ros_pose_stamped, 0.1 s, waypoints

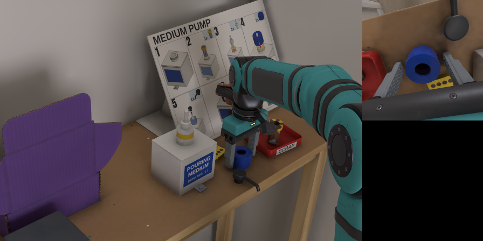R 552 -438 820, 0 0 -100, 17 99 0, 70. Camera 20 561 1639, 49 -68 -54, -79 -61 5
pose: {position: {x: 0.5515, y: -0.4381, z: 0.8196}, orientation: {x: 0.084, y: 0.996, z: 0.000, w: 0.000}}
gripper: {position: 0.0701}

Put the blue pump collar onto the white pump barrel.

pose: {position: {x: 0.5516, y: -0.4379, z: 0.8191}, orientation: {x: 0.084, y: 0.996, z: 0.001, w: 0.002}}
gripper: {position: 0.0401}
